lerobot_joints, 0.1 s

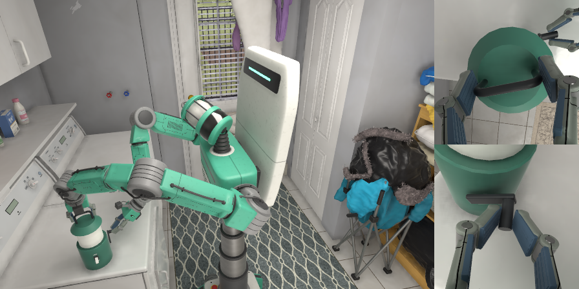R joints 123 -2 33 117 30 51 -36, 541 -55 97, 77 16 -62, 21 -98 0, 15. L joints 126 -3 37 63 -14 -56 -49, 625 -2 249, 8 -33 -94, -98 -21 -1, 65. Torso joints 411. Base. Camera 288 936 998, -21 -85 -48, -97 25 -4
{"right_j1.pos": 123.3, "right_j2.pos": -2.4, "right_j3.pos": 33.3, "right_j4.pos": 117.1, "right_j5.pos": 30.0, "right_j6.pos": 50.9, "right_j7.pos": -36.3, "right_grip.pos": 13, "left_j1.pos": 125.6, "left_j2.pos": -2.9, "left_j3.pos": 37.0, "left_j4.pos": 62.7, "left_j5.pos": -14.1, "left_j6.pos": -56.1, "left_j7.pos": -48.8, "left_grip.pos": 56, "t1.pos": 411.1, "forward.pos": 0.0, "left.pos": 0.0, "turn_left.pos": 0.0}

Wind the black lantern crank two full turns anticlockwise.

{"right_j1.pos": 126.0, "right_j2.pos": -4.1, "right_j3.pos": 35.0, "right_j4.pos": 116.8, "right_j5.pos": 33.8, "right_j6.pos": 49.7, "right_j7.pos": -37.2, "right_grip.pos": 11, "left_j1.pos": 124.8, "left_j2.pos": -3.0, "left_j3.pos": 36.9, "left_j4.pos": 62.3, "left_j5.pos": -14.1, "left_j6.pos": -56.3, "left_j7.pos": -49.1, "left_grip.pos": 48, "t1.pos": 410.9, "forward.pos": 0.0, "left.pos": 0.0, "turn_left.pos": 0.0}
